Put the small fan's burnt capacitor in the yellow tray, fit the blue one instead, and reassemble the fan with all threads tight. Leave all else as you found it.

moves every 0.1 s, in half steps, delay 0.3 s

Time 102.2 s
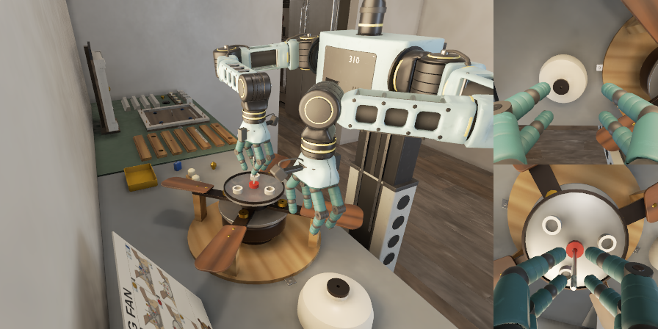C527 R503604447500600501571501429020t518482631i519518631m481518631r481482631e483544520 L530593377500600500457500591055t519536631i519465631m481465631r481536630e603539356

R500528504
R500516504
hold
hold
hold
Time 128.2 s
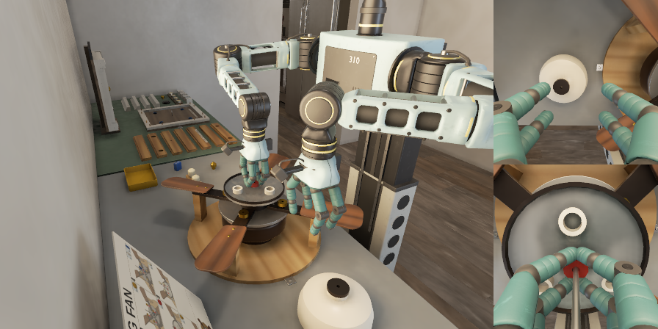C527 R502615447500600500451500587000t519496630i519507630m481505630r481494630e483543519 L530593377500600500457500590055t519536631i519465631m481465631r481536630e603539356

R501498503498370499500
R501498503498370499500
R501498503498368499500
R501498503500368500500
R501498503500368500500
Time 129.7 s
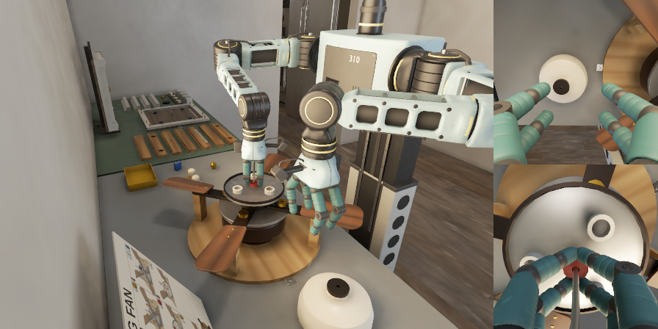C527 R502614447500600500493500400000t519496630i519507630m481505630r481494630e483540518 L530593377500600500457500590055t519536631i519465631m481465631r481536630e603538356

R503496503
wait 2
Rt499509496i500485492m500487493r500515492
Rt499507497i500488494m500490495r500512494
Rt499508496i500486493m500488494r500514493
Rt500509496i500485493m500487494
Rt500504497i500490495m500492496r500509495
R501496503498498499500t500496500i500501499m500502500r500499499
Rt499490501i500508500m500509501r500492500
R503496503500508500500t499490501i500509500m500511501r500491500
R503498503500546500500t499491501i500509501m500511501r500491501
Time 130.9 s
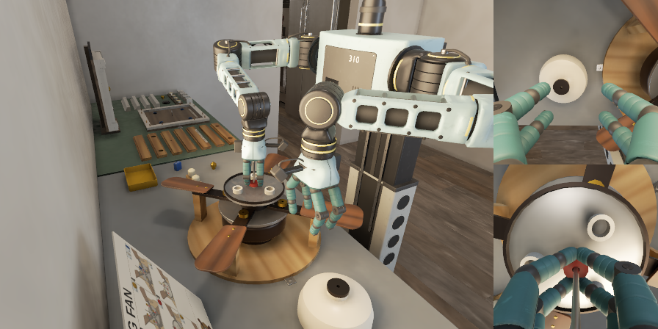C527 R502614447500600500493500400000t519495630i519507630m481506630r481493631e483539518 L530593377500600500457500590055t519536631i519465631m481465631r481536630e603538356

R502500501500590500500i500504501m500509501r500496501
R501500503500618500500t500499500m500503500
R501500503500628500500m500499500
R501498503500630500500i500499500r500501500e499498502
R501498503500632500500
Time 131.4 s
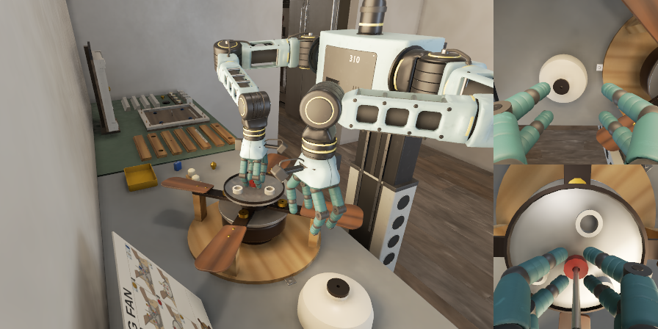C527 R503614447500600500450500413017t518483631i519516631m481518631r481484631e483540519 L530593377500600500457500590055t519536631i519465631m481465631r481536630e603538356

R501498503500632500500
R501500503500632500500
R501500503500630500500
R501498503500630500500
R501498503500632500500
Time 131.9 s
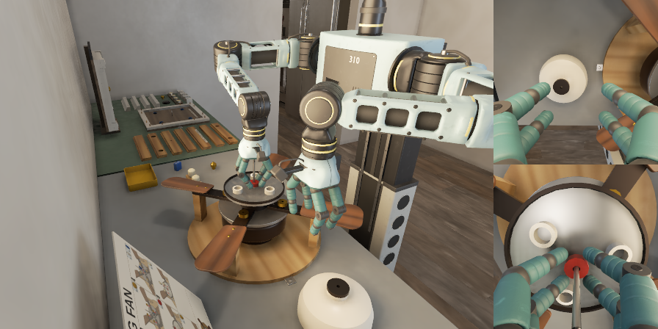C527 R503614447501600500400501499016t518484631i519516631m481516631r481484631e483541519 L530593377500600500457500591055t519536631i519465631m481465631r481536630e603539356

R501500503500632500500
R501500503500632500500
R501500503500630500500
R501498503500630500500e500500500
R501498503500630500500
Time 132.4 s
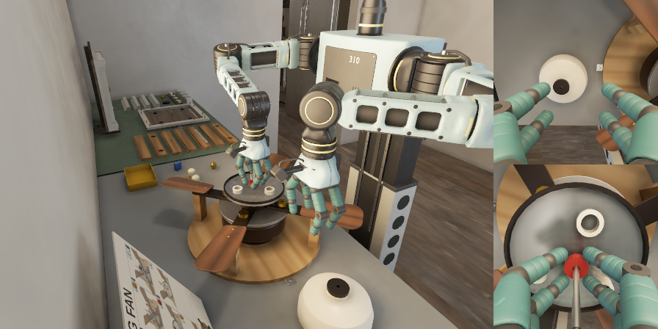C527 R503614447501600500440501580016t518484631i519515631m481516631r481484631e483542519 L530593377500600500457500590055t519536631i519465631m481465631r481536630e603539356

R501498503502632501500
R501500503500632500500
R501500503500632500500
R502500505500630500500
R503498503501630498500
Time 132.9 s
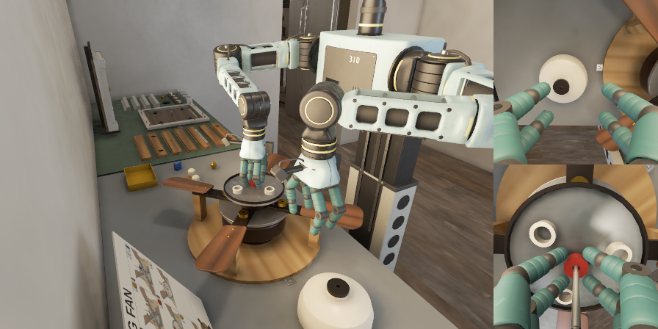C527 R503614447500600500539500592015t518484631i519515631m481516631r481485631e483543520 L530593377500600500457500590055t519536631i519465631m481465631r481536630e603539356

R501498503501630498500
R501500503500632500500e501504498
R501500503500632500500
R501500503500632500500
R501500503500624500500
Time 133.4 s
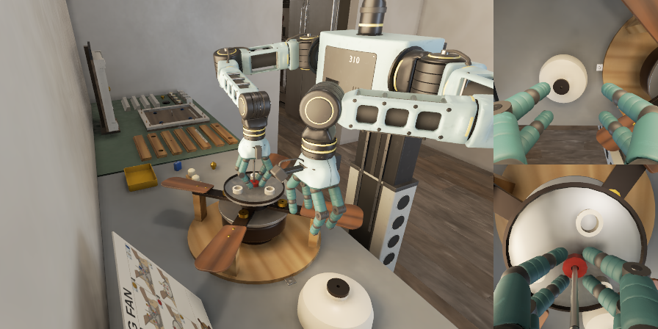C527 R503614447500600500599500513015t518484631i519515631m481516631r481485631e483546520 L530593377500600500457500590055t519536631i519465631m481465631r481536630e603539356

R501498503500584500500
R501498503500540500500
hold
hold
hold
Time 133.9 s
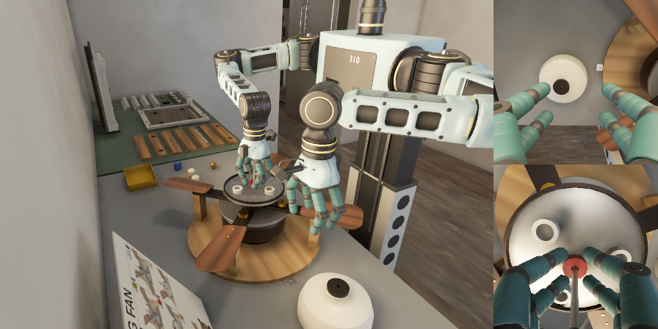C527 R503614447500600500573500432016t518484631i519515631m481516631r481485631e483547520 L530593377500600500457500590055t519536631i519465631m481465631r481536630e603538356

Rt500505500i500495500m500496500r500505500
hold
Rt500505500i500495500m500496500r500505500
Rt500505500i500495500m500495500r500505500
Rt500499500i500495500r500505500
R501500503500492500500t500499500i500495500m500498500r500501500
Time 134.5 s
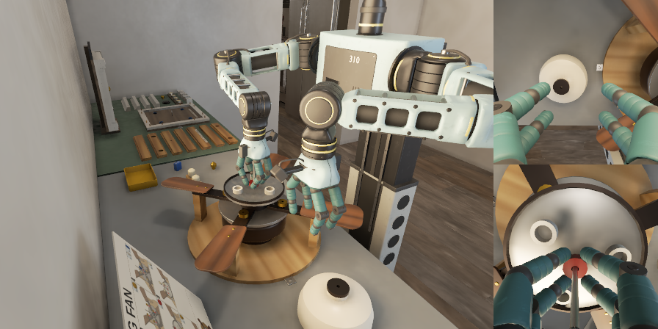C527 R503614447500600500572500431007t518488631i519511631m481513631r481489631e483547520 L530593377500600500457500590055t519536631i519465631m481465631r481536630e603538356

R501502503500454500500t500502499i500498499r500503499
R501502503500412500500t500508497i500492496m500492496r500510495
R500502504500382500500t500512495i500486492m500485493r500517491
R501500503498372499500t500513494i500481490m500481490r500521489
R501498503498368499500i500483491m500483492r500518491
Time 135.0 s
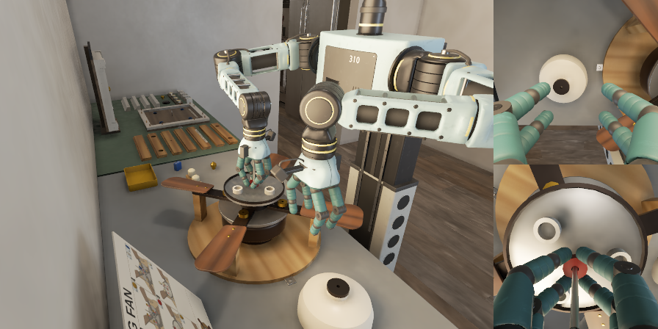C527 R503614447500600500583500444003t518489631i519508631m481511631r481490632e483547520 L530593377500600500457500590055t519536631i519465631m481465631r481536630e603538356

R501498503500368500500e499488497
R501498503499368502500m500486493
R501498503499368502500
R501498503499368502500
R501498503500368500500
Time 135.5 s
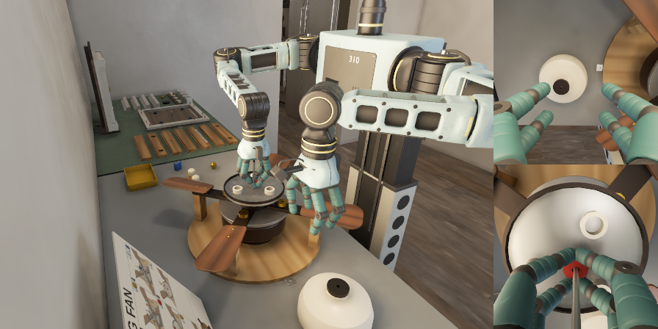C527 R502614447501600500591499540000t519494629i519506630m481506629r481494630e483546520 L530593377500600500457500590055t519536631i519465631m481465631r481536630e603538356

R501498503500368500500
R503498503498368499500e500486496
R503498503498370499500
R503498503500370500500
R503498503499368502500
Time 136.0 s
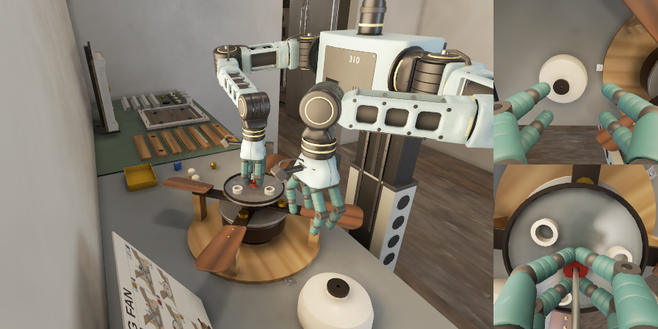C527 R502614447500600500511500599000t519494629i519506630m481506629r481494630e483544519 L530593377500600500457500590055t519536631i519465631m481465631r481536630e603538356

R503498503497368501500
R503498503498368499500
R501498503500368500500
R501498503500368500500
R501498503500368500500
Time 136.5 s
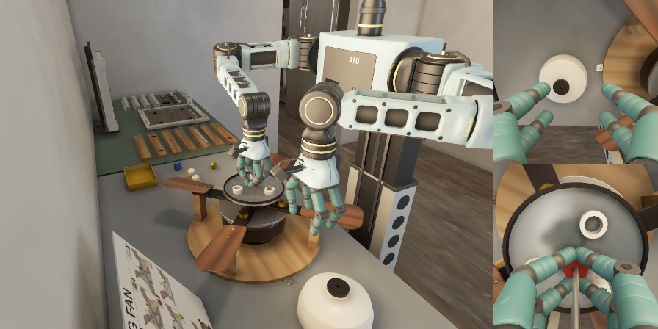C527 R502614447500600500414500551000t519494629i519506630m481506629r481494630e483541519 L530593377500600500457500590055t519536631i519465631m481465631r481536630e603539356

R501498503500370500500
R501498503500370500500
R501498503498368499500e500492500
R501498503498368499500
R501500503500368500500
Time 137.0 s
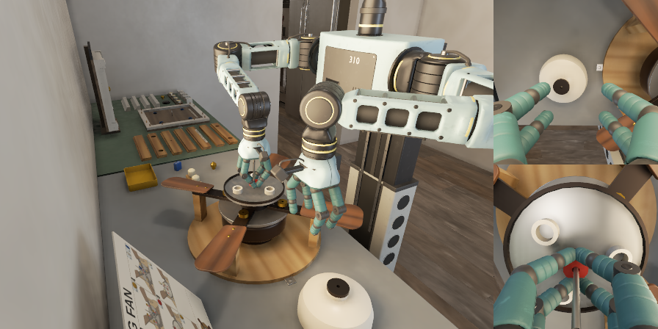C527 R502614447500600500408500461000t519494629i519505630m481506629r481494630e483541519 L530593377500600500457500590055t519536631i519465631m481465631r481536630e603539356

R501498503499376502500
R501492503500416500500
R501482503500460500500
R501474503
R501468503
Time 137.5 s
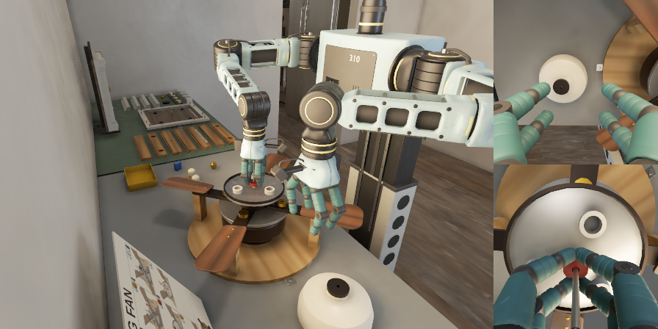C527 R502614447500600500485500401000t519494629i519505630m481506629r481494630e483539519 L530593377500600500457500591055t519536631i519465631m481465631r481536630e603538356

R501476503
R500488504500500500500
hold
R501498503
hold
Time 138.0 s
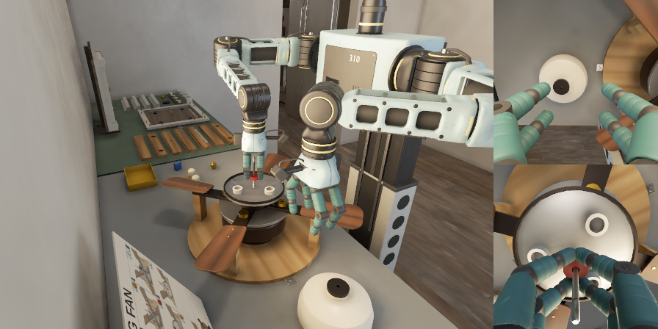C527 R502609447500600500494500400000t519494629i519505630m481506629r481494630e483537519 L530593377500600500457500590055t519536631i519465631m481465631r481536630e603538356

R501494503 L500500504502502501500t500494500i500506500m500505500r500494500
R501472503 L493508519515502507500t500489500i500510500r500489500
R501446503 L486518535528504511500t500495500i500505500
R501420503 L482524549540504514500t500495500i500505500m500505500r500495500
R503404503 L480528553543504516500t500497500i500504500m500504500r500497500
R501396503e506450507 L479528554546504519500m500504500
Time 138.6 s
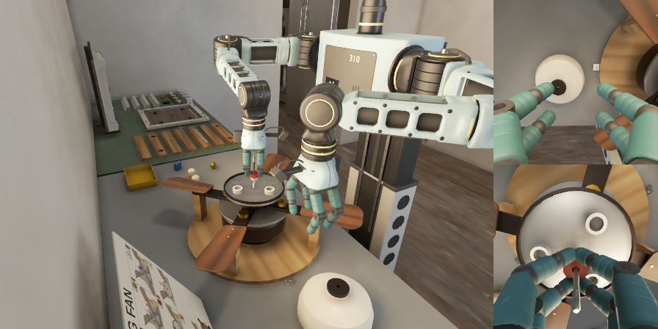C527 R502606447500600500494500400000t519494629i519505630m481506629r481494630e483536520 L529594379498600506458494591042t519529631i519470631m481469631r481530631e604538356

R500400509500504500500 L479530556546504519500t500497499i500505499m500505499r500495499
R493432539500522500500 L479530556546504519500t500490497i500516495m500515496r500484496
R487474571501544498500 L479530556546504519500t500498500i500505499m500504500r500496500
R478522600501560498500 L478530558545504521500t500503501i500497501m500498501r500503501
R477556613501568498500 L476530557545502521500t500506502e490522502
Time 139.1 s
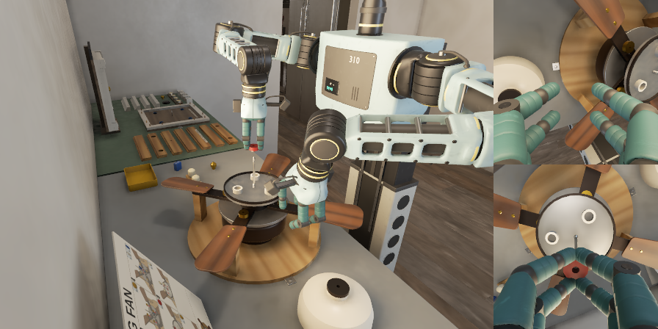C527 R502584448500600499493499400000t519494629i519505630m481506629r481494630e484527522 L524601391487591539464459584032t519524630i519476631m481475630r481524630e606542356

R477574617503572499500 L478530558547502522500
R480580616503574499500 L478532558547502522500r500503501
R481580614503572499500 L476540566545502521500
R479580613502572501500 L472544575542502519500
R479580613502572501500 L471546582529502513500
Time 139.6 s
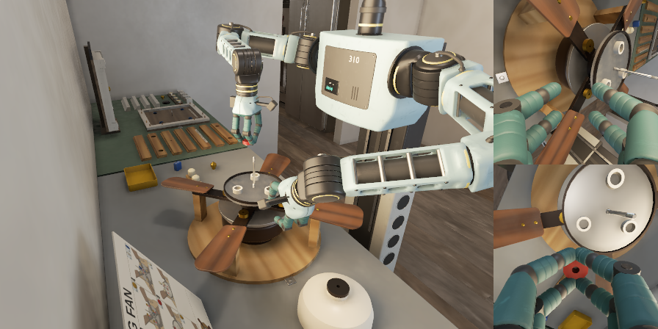C527 R497592470500600499446499416000t519494629i519505630m481506629r481494630e484529543 L518608404477569569475427564033t519525631i519476631m481475631r481524631e604548357

R478580615500572500500 L473542578516500508500
R478580615500572500500 L479534565
R481580614502572501500 L486524549
R479578613502572501500 L493518534
R480578612502570501500 L495512524
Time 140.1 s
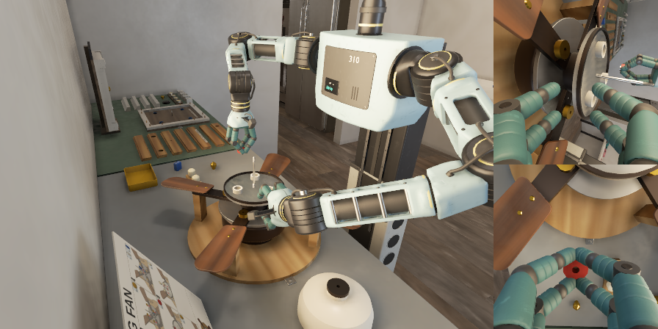C527 R492611496500600499409500459000t519494629i519505630m481506629r481494630e493538569 L511617421472547584484412545034t519525631i519475631m481475631r481525631e596559360

R479578613502570501500 L498508514
R479580613502570501500
R479580613502572501500
R479582607502570501500
R484586587502556501500
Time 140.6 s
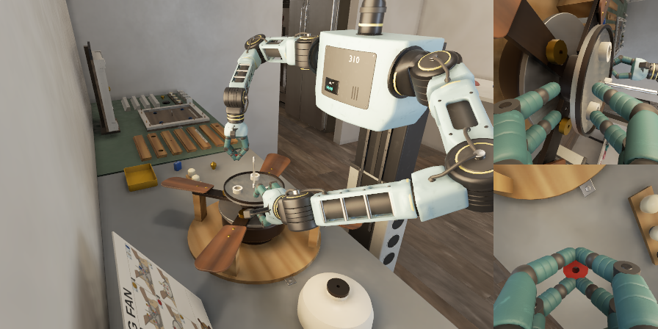C527 R487630522501600499401501515000t519494629i519505630m481506629r481494630e510543586 L509620427471547584485412544034t519525631i519475631m481475631r481525631e592563362

R490588561500538500500
R495574531499520502500
R499552511
R502534501
R503526499
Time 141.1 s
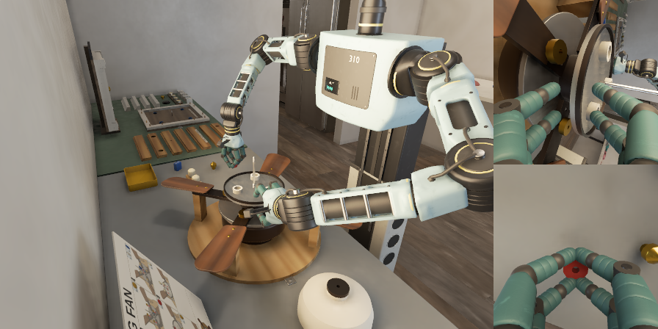C527 R483652543501600500418501557000t519494629i519505630m481506629r481494630e514544589 L509620428471547583484412544034t519525631i519475631m481475631r481525631e592563362

Rt500507497i500487493m500489494r500514493
Rt500506498i500490495m500491496r500511495
Ri500489494m500490495r500512494
Rt500508497i500487493m500488494r500514493
Rt500509496i500485492m500486493r500516492
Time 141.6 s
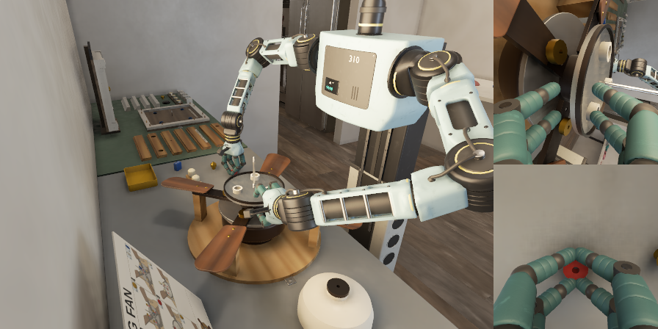C527 R483657543500600499418500557000t519494629i519505630m481506629r481494630e511546587 L509620427471547583485412544034t519525631i519475631m481475631r481525631e592563362

Rt500510495i500484491m500485492r500517491
hold
hold
L503500499
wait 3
R501502498t500504499i500489495m500491496r500511495 Lt500495500i500505500m500504500r500495500
R501504498t500482505i500514504m500514504r500487504 L501498498
Rt500456504i500543504m500543504r500457504 Lt500495500i500505500m500504500r500494500
Rt500453502i500553501m500552501r500447501 Lt500495500i500505500m500504500r500494500
R504506502t500454496i500548497m500547497r500448496 Lt500495500i500505500m500504500r500495500
R502506501t500476495i500537492r500457491 Lt500495500i500505500m500504500r500494500
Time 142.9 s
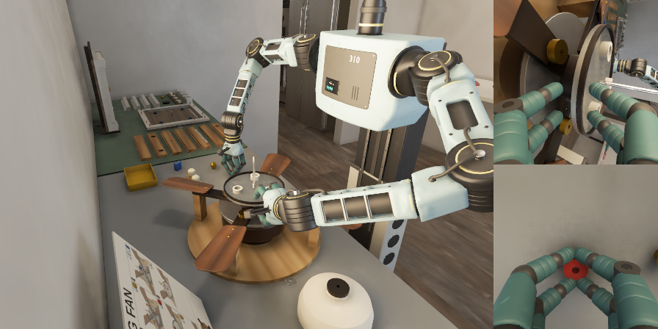C527 R483657543500600499418500557005t519487632i519509631m481510631r481491631e511546587 L510620427471547583485412544026t519521631i519479631m481478631r481521631e592563362

R502478501t500492498i500514497m500510498r500469490 Lt500495500i500505500m500504500r500494500
R502442496500504500500m500503499r500490496 L502498501t500495500i500505500m500504500r500494500
R504408482495520497500t500503501i500496501m500499500r500506502 Lt500495500i500505500m500504500r500499500
R504394462490540493500i500495501m500498500r500513504 Lt500501500i500505500m500504500
R503400440485562489500r500511504 Li500505500m500504500
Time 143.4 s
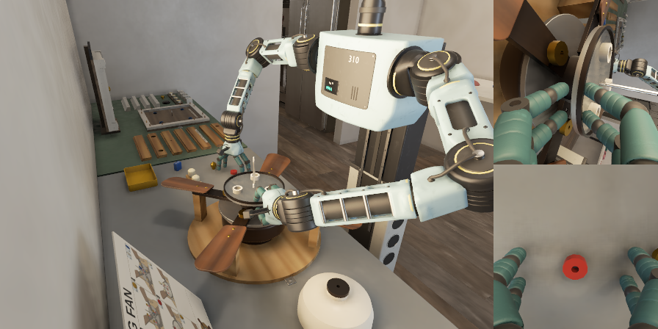C527 R482655543500600500418501557110t519439630i519565629m481561631r481429627e512546587 L509620427471547583484412544012t519514631i519486631m481483631r481514631e592563362

R505416423482578483500 Li500505500m500504500
R504428414481586478500 Li500505500m500499501
R505432412481588474500 Lt500494497i500508496m500507497r500490496
R505434412483588470500 Lt500482492i500524485m500523487r500473486
R507434413485588467500 Lt500473484i500536471m500536474r500461472
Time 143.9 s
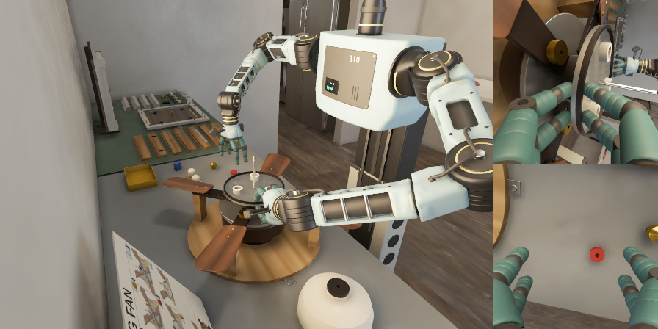C527 R483634531505599489449512585103t519441631i519560631m481559631r481440631e519542592 L509620427471547584485412544007t519515631i519492631m481488631r481514632e592563362

R507434413485586465500 L503494499505500503500t500473484i500539467m500536472r500460469
R504434414487586461500 L503488499511500505500t500475485i500539466r500461470
R504434414489584457500 L503486499513500506500m500536472r500462471
R504434414490582454500e464494477 L503484499515500507500
R507434413494580451500e463492474 L503484499515500505500
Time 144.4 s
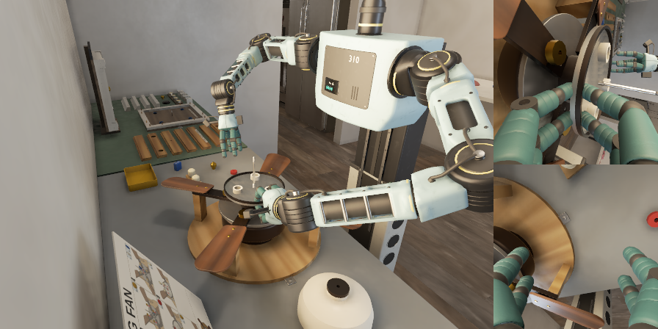C527 R484619511514594470520527594103t519441631i519560631m481559631r481441631e514542590 L509620427471545584485411542000t519509629i519493631m481492629r481509630e592563362

R506436415495576449500e463492474 L503484499515500505500
R506444424495568454500e468494474 L503484497515500505500
R506454439496554461500e474492479 L503484497515500507500
R506470463496534474500 L503488497511500505500i500537468m500534474
hold
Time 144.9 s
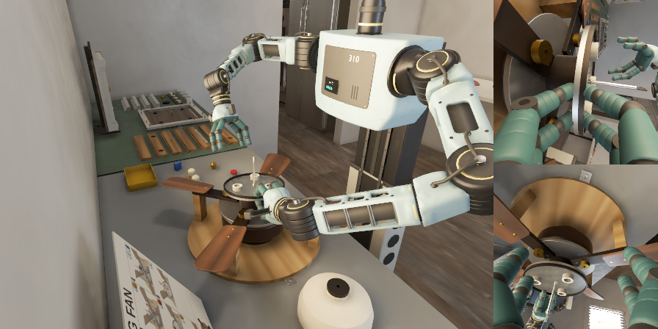C527 R485603489523584451583509555103t519441631i519560631m481559631r481441631e505540583 L509616427469533589489406531000t518510629i519495630m481493628r481510630e594566363

R503496495
R503498499500500500500
hold
hold
R503500497 L501480503510500502500
R504500495 L500462504516500503500
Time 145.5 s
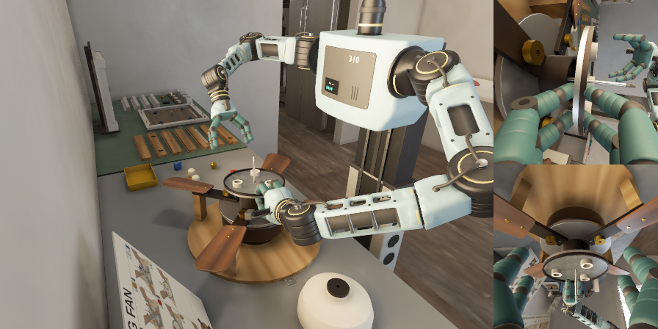C527 R485599484525581447591500542103t519441631i519560631m481559631r481441631e504539581 L509614427469528591491404527000t518510629i519495630m481494628r481510630e594567363

R504500495 L500442504514500502500e503486493
R506500496 L503430503
R506500496 L504424502
R506500496 L502420501
R504500495 L503414499
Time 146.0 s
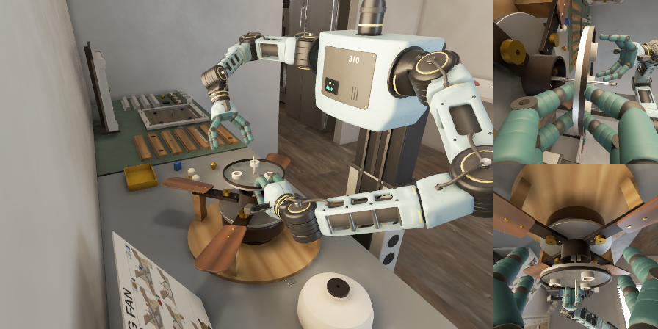C527 R485600483525581447591500542103t519441631i519560631m481559631r481441631e503539581 L509607428469522592492402520000t518510629i519495630m481494628r481510630e595566362

R504502495 L503406497
R504502495 L515402481502498501500
R504500495 L528408458500494500500
R504500495 L549440426498486499500
R507500494 L566476398496482498500
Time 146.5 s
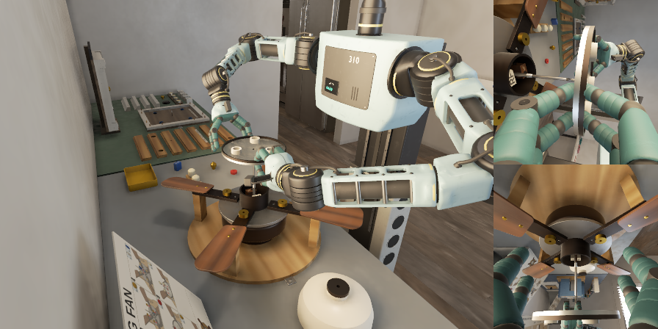C527 R486600482525581447591500542103t519441631i519560631m481559631r481441631e503540580 L509588427468522592491402520000t518510629i519495630m481494628r481510630e598558359

R507500494 L576500383496480498500
L578508377498478499500
R503500497 L576510377498478499500
R502502496 L576512377498478499500
R504502495 L576512377499478502500
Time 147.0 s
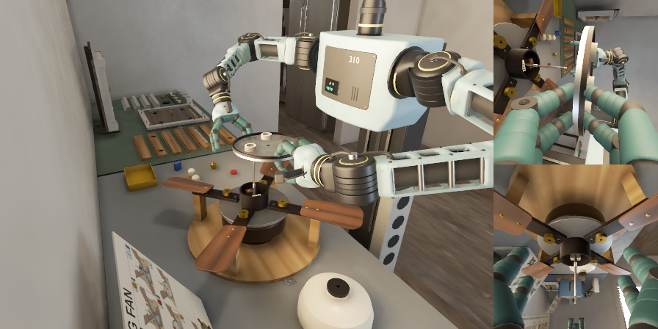C527 R487600481525581447591500542103t519441631i519560631m481559631r481441631e502540580 L521579407457525587488403522000t518510629i519495629m481494628r481510630e617547358

L579512376501478503500
R504500495 L579512376501478503500
R504500495 L578512377501478503500e526488514
R504500495 L576512378503478503500
R503500497 L573510384503478503500
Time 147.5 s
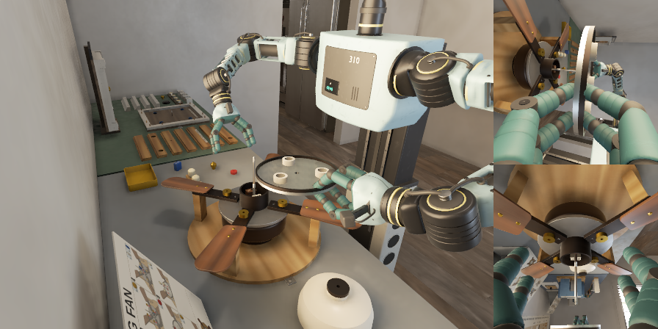C527 R487601480525581447591500542103t519441631i519560631m481559631r481441631e501540579 L538581378442526577484403520000t518510629i519495629m481494628r481510630e633536364

R503502497 L563510401503482503500
R503502497 L549508426503486503500
R503502497 L528504458
R503500499
R503500499 Li500537469m500533474r500462469
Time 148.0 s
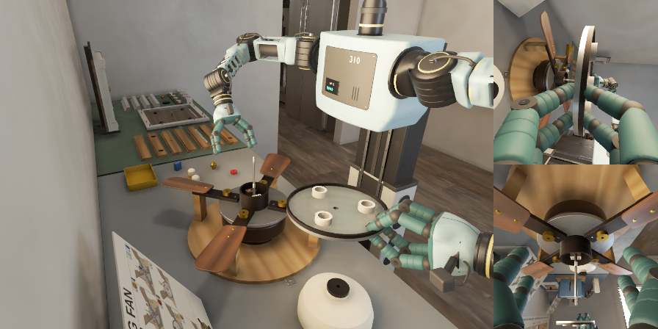C527 R488601478525581447591500542103t519441631i519560631m481559631r481441631e500540578 L554583352430523567483403516000t518510629i519495629m481494628r481510630e637534366

R508502493 L503500503
R525514454
R544528413
R556542383e431504396
R559550382
